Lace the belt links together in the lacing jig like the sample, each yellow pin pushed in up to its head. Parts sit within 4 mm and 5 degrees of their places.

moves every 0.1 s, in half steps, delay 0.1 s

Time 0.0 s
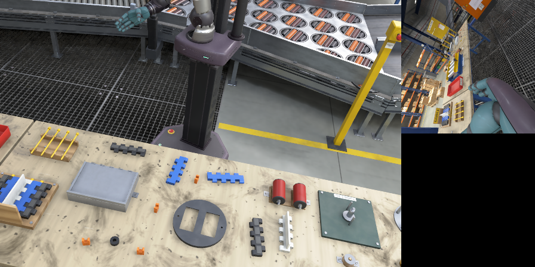C543 R431702643483505402410539517096t515488623i521606624m504606625r487607622l472604602e494611672

hold
B501503500
B505510500
B510519500
B516529500
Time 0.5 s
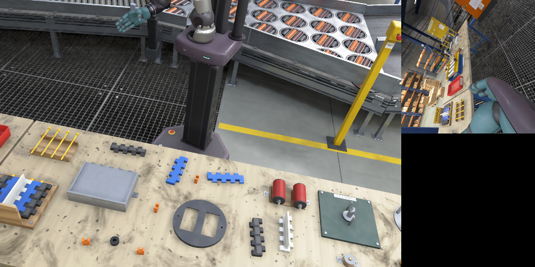C543 R432702641483504401410539517096t515488623i521606624m504606625r487607622l472604602e495611670

B520538499
B524545499
B526550500
B529555500
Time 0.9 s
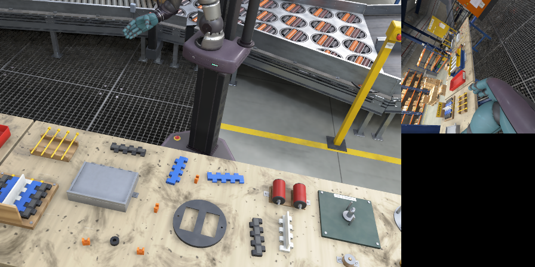C543 R445702625483504402410539517096t515488623i521606624m504606625r487607622l472604602e506611656

B530558499
B531560499
B531559500
B530557500
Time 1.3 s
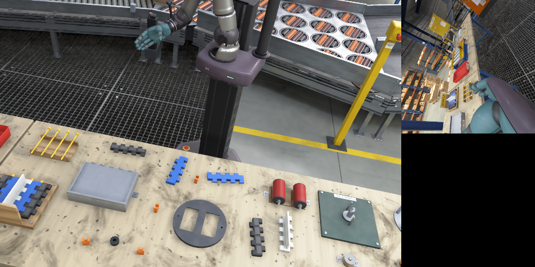C543 R462702603483505402410539517096t515488623i521606624m504606625r487607622l472604602e523611634

B528554499
B526549499
B523543500
B519535500
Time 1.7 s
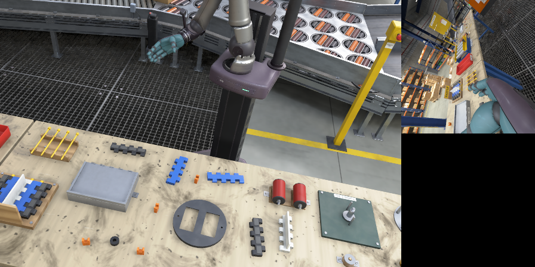C543 R478702582483505402410539518096t515488623i521606624m504606625r487607622l472604602e539611613

B514526500
B509517500
B504508500
hold
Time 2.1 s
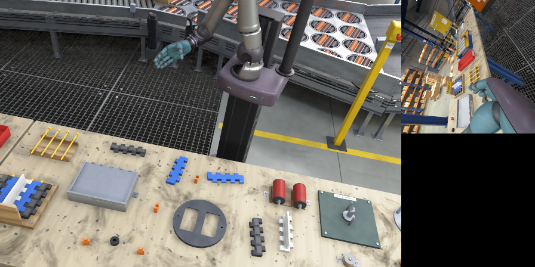C543 R485702572483505402410539518096t515488623i521606624m504606625r487607622l472604602e547611602

hold
hold
Ri498500500m500487500r500495501
Ri496500500m500461491r500472499l501485506
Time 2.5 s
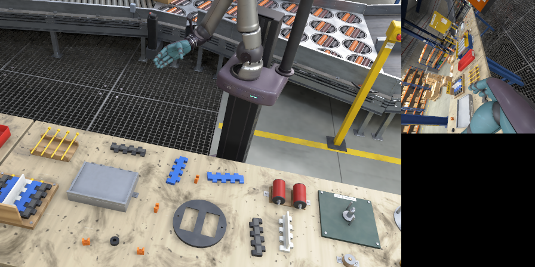C543 R484702573483505402410539518096t515488623i521606624m504606625r487607622l472604602e548611602

Ri495500500m501444468r501440477l505454502
Rm502455454r502443452l507438477
Ri498500500m502479461r505469448l506455454
Rr502494470l504484459
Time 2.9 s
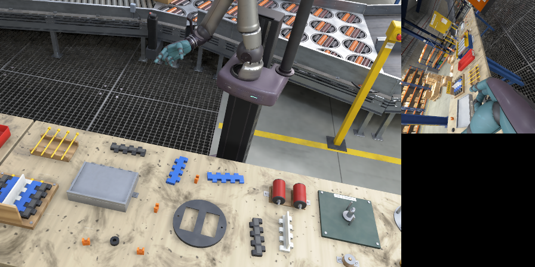C543 R484702573483505402410539518072t515488623i516604624m505545586r490542586l477545592e548611601

Rr500499493l500499480
Rr500500498l501500497
R500502496500498498500t500509501i500491501r500500498l501500497
R500506490500496494500t500512501i500489501
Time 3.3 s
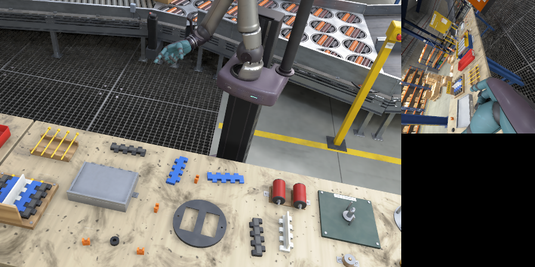C543 R484702573483505402410539518071t515488623i515605624m506544575r490540568l479538562e548611601

R498516478500488488500t500514501i500486501l500501498
R498528460502480480500t500512500i500487500
R498542438504470470500t500513500i500487500
R500558416510462458500t500512500i500489500
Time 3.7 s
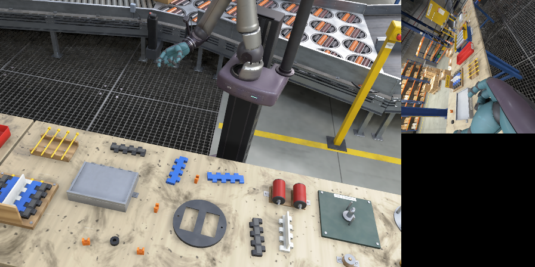C543 R484705568491506401412546511045t515505624i515586625m506544575r490540567l479539560e546612601

R501572398516456450500i500493500m500500499r500500499l500500499
R507584386524452448500t500501500i500498500l501500500
R513592380532452448500t500501500i500496500
R521596378540454452500t501515498i501484498m500500498r500501498l500500499
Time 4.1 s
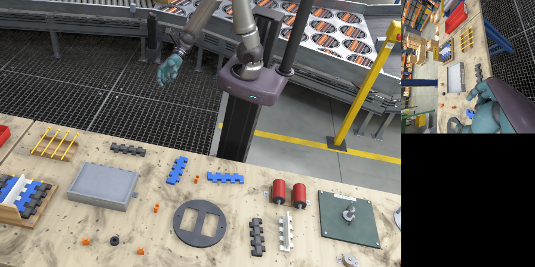C543 R486718551519513403428569495032t515514624i515578625m506544574r490540566l479539559e537614599

R525596378548456460500t500502500i500497500m500500501r499500500l499500500
R531594378556458468500i499505500r500500501
R533586376562460480500l500500501
R537572370566462492500
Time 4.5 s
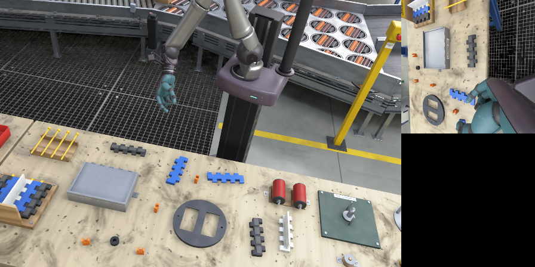C543 R491735531548530418447585500027t515517624i515575625m506544574r490540566l478539559e526620587

R541558364566464504500
R549542356564466516500
R555528352558466528500
R561518348550468538500
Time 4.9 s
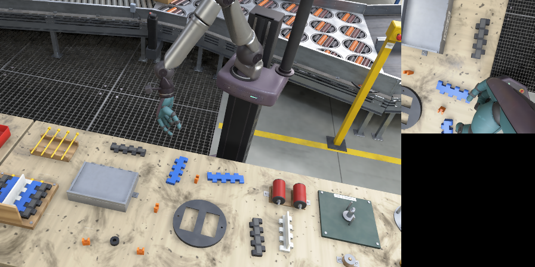C543 R498746509562557446444580520029t515516624i515577625m506544575r490540566l478539560e528624564

R567512348540468544500
R575510348528470546500
R583510352518470546500
R591512358508472546500
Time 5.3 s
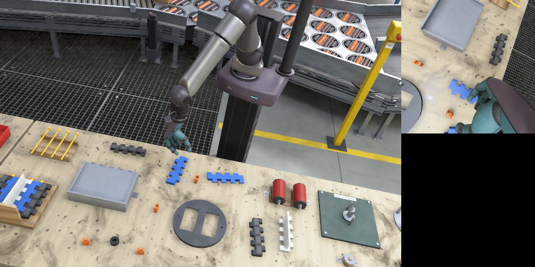C543 R508749485553580473423559524029t515516624i515577625m506544575r490540566l478539560e546628541

R599512365502472544500
R607514373496474540500
R613512381492474536500
R619512389488474534500
